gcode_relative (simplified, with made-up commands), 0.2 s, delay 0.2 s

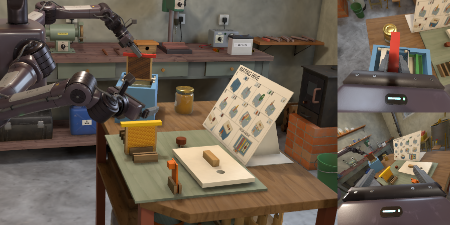R 323 -507 371, 76 63 -15, 56 -76 -34, 110. L 710 427 307, 59 -30 -75, -45 -89 0, 26. Base. Camera -218 -1780 792, 43 85 -31, 90 -43 5

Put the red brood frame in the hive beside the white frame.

T2 G91 G1 X0.0 Y-0.1 Z-34.2 A0.0 B0.0 C0.0 S0.0
